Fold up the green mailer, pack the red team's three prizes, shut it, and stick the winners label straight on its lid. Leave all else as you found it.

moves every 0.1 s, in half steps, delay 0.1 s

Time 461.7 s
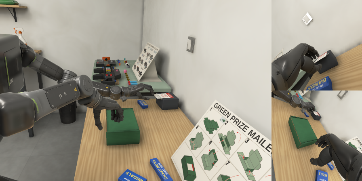C520 R473596416509599511564486576055t514512624i521582625m504581625r487583622l472584610e427543318 L524615536579558520444582486028t515475624i521431625m504432625r488431622l473429609e396591532

hold
L506498503t500496500i500505500m500504500r500505500l500504500
L521502508m500505500l500505500
L535504512i500505500r500506500
L539504513t500497501i500505500m500505500r500506500l500504500
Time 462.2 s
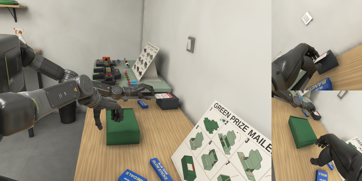C520 R473596416509599511564486576055t514512624i521582625m504581625r487583622l472584610e428543318 L528616537579557520444582486020t515471624i521436625m504436625r488436622l473433609e401589529

L536500510t500497501i500505500m500505500r500506500l500504500
L528498507t500497500i500506500m500505500r500506500l500504500
L518496505t500494500i500506500m500505500r500506500l500504500
L507496505t500494500i500506500m500505500r500506500l500504500
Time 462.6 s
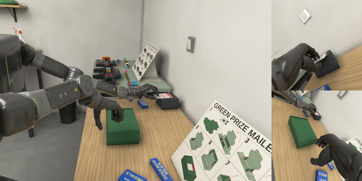C520 R473596416509599511564486576055t514512624i521582625m504581625r487583622l472584610e428543318 L535616539579558520444582486010t515468624i521443626m504442625r488443622l473438609e409583522

Lt500495500i500506500m500505500r500506500l500504500
Lt500494500i500505500m500505500l500504500
Lt500494500i500502500m500504500l500504500
Lt500493499i499501499m500500499l500504500
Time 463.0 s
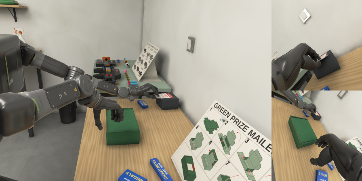C520 R473596416509599511564486576055t514512624i521582625m504581625r487583622l472584610e428543318 L535616539579557520444582486003t515464625i522447627m503446626r487449622l473442609e410582522

Lt501491497i499507498m501503498r500504499l500508500
Lt502484494i499512496m501506497r500503499
Lt503478490i499516493m501508496r501505498
Li498514494
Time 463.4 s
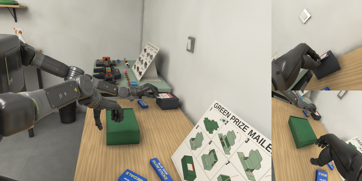C520 R473596416509599511564486576055t514512624i521582625m504581625r487583622l472584610e428543318 L535615539580557520445582486000t515461624i522448626m504447625r487449622l472450609e410582522

Lr501505498
R500498500t501505500i500495500m500496500r500495500l501497500 L496492498t502481492
R504496502500498500500 L489456499i500514494e471512537
R508496500501496499500t500505500i500495500m500496500r500495500l500497499 L482422498500498500500e459510556
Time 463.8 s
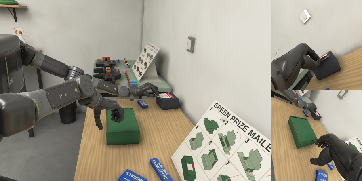C520 R474596416508599511563486576049t515515624i521578625m504579625r487579622l473582610e428543318 L535613539579558520444582486000t515459623i520449626m504449624r487451622l472451609e408583525

R508494500501494499500t500504500i500496500m500496500r500496500l500497499 L473394497e457500563
R509496498501494499500t500503500i500498500m500499500l500496500 L472386493
R514496498501494499500t500501500i500498500m500499500l500498500 L464398476500502500500
R517498498501492499500t500504500i500498500l500498500 L449428441500504500500
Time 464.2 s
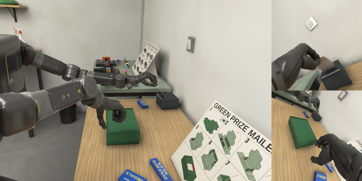C520 R476595415509599513560485579042t515518624i521575625m504576625r487576622l473578609e428542318 L529591537580557521445582486000t516459623i522449625m504448625r488454620l472451609e400581538

R518498500501490499500t501512498i499494499m500497500 L435462410499504501500
R520496498503490497500t500502500i500499500m500500501 L428482393500504500500e469512520
R520496498503492497500t500497500i500501500m500499500 L425496387500506500500
R520496498503492497500 L425500387500506500500
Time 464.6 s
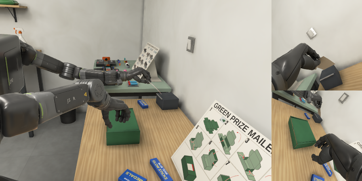C520 R480595415509598515555483582036t515523624i521573625m504575625r487575622l472577609e428542318 L515586516580557519444582488000t516459623i522449625m504448625r488454620l472451609e394583543

R518496500501490499500m500499500 L425500384
R518494500501492499500 L425498384500504500500e494530478
R517496498501494499500 L425500384499506499500e500528473
R514496498503494497500 L425500384499506499500e503532465
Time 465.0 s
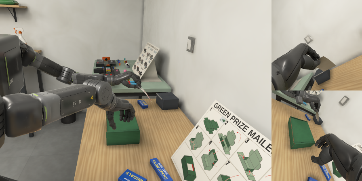C520 R485595415509598517549481585040t515519624i521574625m504574625r487575622l472577609e430542319 L500586493580557516444582490000t515459623i522449625m504448625r488454620l472451609e392589539

R513498499501494499500 L427500386500504500500e505536455
R511496501501494499500 L425498387500504500500e508538447
R508496500501494499500 L437508401500504500500e507536448
R508498500 L456526421500504500500e502532455
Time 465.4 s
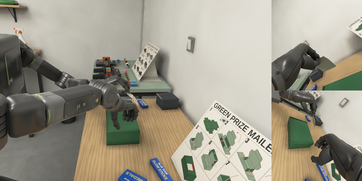C520 R487594414509598518545480587040t515519624i521574625m504574625r487575622l472577609e430543320 L486587469581557513443582491000t515459623i522449625m504448625r488454620l472451609e393597529

R506496500500496500500 L478524455t501483493
R503498503500498500500 L491514481
L497502497
hold
